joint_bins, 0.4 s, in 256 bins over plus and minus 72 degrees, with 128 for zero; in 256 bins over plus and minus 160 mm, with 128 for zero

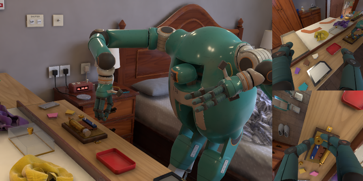R joints 91 55 -75 104 -93 83 -135, 468 -132 98, 0 1 -100, 91 41 1, 15, tips 0 -16 145, 12 15 146, -12 16 147. L joints 12 58 34 134 -97 66 -102, 445 309 306, 76 -50 -41, -61 -78 -17, 126, tips 0 75 145, 12 -74 147, -12 -74 147. Torso joints 453. Base. Camera 1176 919 630, -61 -73 -31, -78 62 7

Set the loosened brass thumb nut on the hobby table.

126 112 126 126 120 128 194 0 128 128 128 128 128 128 128 128 128 128 128 128 128 128 128 128 255 128 128 128 128 128 128 128 128 128 128 128 128 128
